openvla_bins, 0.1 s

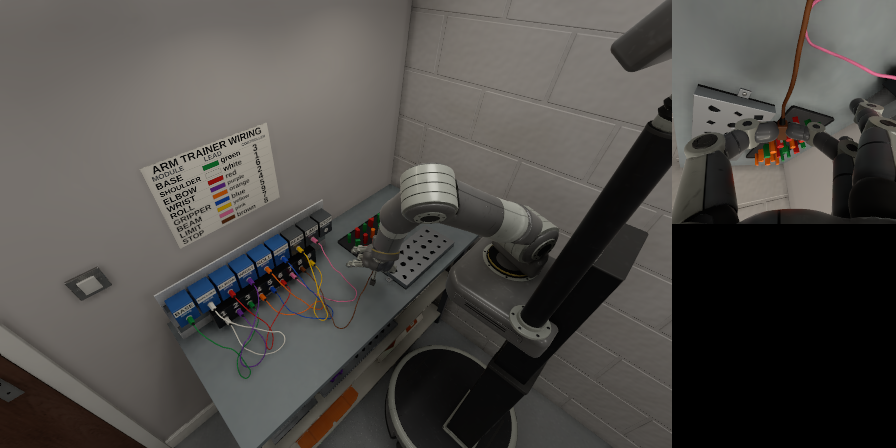R 150 164 1248, -2 33 94, -94 -33 9, 7, tips 0 -18 156, 30 94 176, 0 12 160, -30 95 176. Base. Camera 1084, -2 -74 -67

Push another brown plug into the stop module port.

122 122 129 125 115 124 0 128 130 127 128 128 128 128 126 126 128 128 128 128 128 128
